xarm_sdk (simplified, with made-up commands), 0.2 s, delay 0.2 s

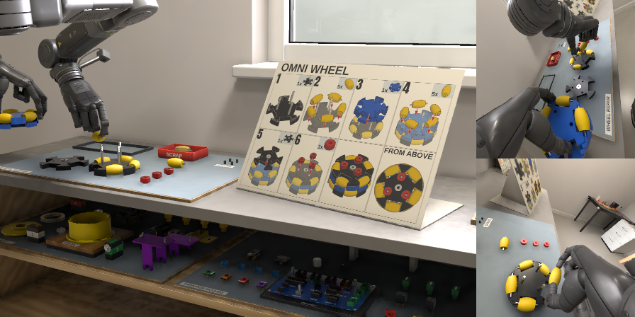R 421 -68 94, 15 -11 -98, -49 -87 2, 19, tips 17 23 106, 17 70 108, 6 45 63, -10 42 56, -22 42 51. L 433 200 125, 0 0 -100, -65 76 0, 87, tips 16 4 124, 23 -97 125, 7 -97 125, -10 -43 56, -22 -42 51. Base. Camera -662 -1024 361, 86 47 -22, 48 -88 -1
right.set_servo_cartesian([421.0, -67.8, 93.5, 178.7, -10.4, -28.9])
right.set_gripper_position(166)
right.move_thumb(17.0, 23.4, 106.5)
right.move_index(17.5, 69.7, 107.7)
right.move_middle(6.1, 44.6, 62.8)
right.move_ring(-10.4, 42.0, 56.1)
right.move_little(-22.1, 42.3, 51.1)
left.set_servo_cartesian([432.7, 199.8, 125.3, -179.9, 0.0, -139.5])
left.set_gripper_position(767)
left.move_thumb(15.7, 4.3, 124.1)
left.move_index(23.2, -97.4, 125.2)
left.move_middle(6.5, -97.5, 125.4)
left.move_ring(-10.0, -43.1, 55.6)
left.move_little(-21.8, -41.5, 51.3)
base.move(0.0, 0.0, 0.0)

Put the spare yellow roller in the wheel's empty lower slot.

right.set_servo_cartesian([413.1, -59.3, 91.0, 178.4, -9.8, -30.2])
right.set_gripper_position(35)
right.move_thumb(17.6, 33.4, 103.5)
right.move_index(19.0, 59.6, 103.7)
right.move_ring(-10.1, 41.7, 56.4)
right.move_little(-21.4, 41.5, 51.6)
left.set_servo_cartesian([432.9, 199.1, 126.1, -180.0, 0.1, -139.5])
left.set_gripper_position(638)
left.move_thumb(15.7, -19.7, 125.1)
left.move_index(23.2, -84.4, 127.2)
left.move_middle(5.5, -85.5, 125.4)
left.move_ring(-10.1, -43.3, 55.1)
left.move_little(-21.1, -40.6, 52.2)
base.move(-0.1, -0.1, 0.0)
